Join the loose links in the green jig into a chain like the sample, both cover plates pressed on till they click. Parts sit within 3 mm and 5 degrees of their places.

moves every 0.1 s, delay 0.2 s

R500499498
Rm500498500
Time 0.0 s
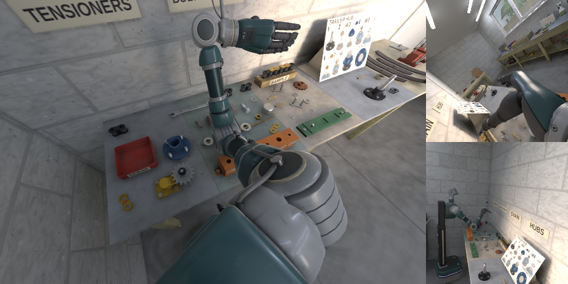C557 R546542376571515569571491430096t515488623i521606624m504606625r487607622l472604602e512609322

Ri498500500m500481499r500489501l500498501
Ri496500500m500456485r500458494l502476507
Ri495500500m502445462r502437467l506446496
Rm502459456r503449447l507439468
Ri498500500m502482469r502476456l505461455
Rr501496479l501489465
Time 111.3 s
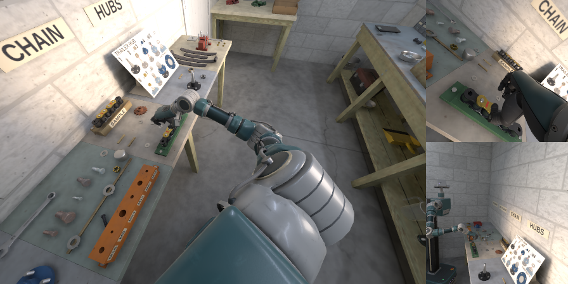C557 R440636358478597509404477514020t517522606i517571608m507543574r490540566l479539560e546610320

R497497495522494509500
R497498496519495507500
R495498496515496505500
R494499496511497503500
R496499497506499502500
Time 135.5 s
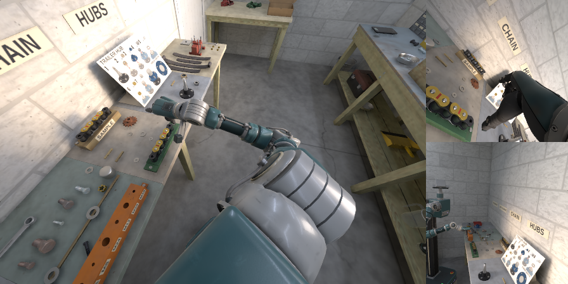C557 R444614354460580546415450513072t516488623i515606624m506543574r490540566l478539559e561610313

hold
hold
hold
hold
R500500499
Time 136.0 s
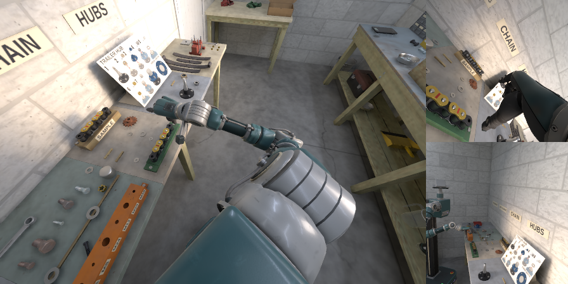C557 R444613354460579546415449513072t516488623i515606624m506543574r490540566l478539559e562610313

hold
hold
hold
hold
hold
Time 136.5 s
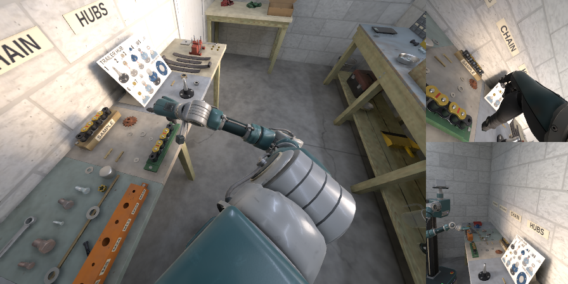C557 R444614354460579546415449513072t516488623i515606624m506543574r490540566l478539559e562610313

done
